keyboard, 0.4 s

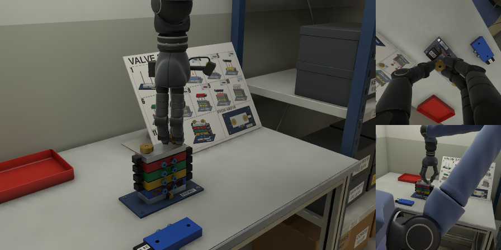R -30 286 701, 0 100 0, -13 0 -99, 14, tips 0 -18 176, 15 18 177, -15 17 178. Base. Camera 427, 0 36 93, 100 0 0

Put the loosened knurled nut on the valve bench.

> a3 s1 q42 x14
